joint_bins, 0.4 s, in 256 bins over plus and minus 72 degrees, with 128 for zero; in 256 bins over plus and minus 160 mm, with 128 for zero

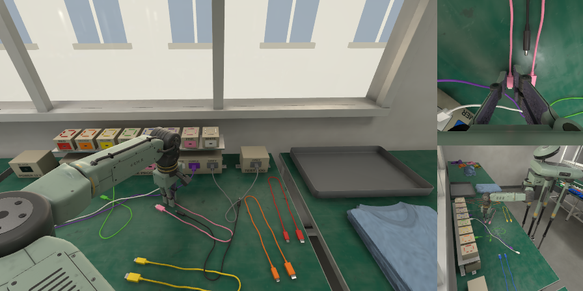R joints -78 104 99 93 -100 -80 -87, 692 310 19, 1 7 -100, -96 27 0, 12. Torso joints 597. Base. Camera 242 22 568, 82 21 -54, 25 -97 0

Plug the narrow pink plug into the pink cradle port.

128 135 120 125 121 121 145 0 128 128 128 128
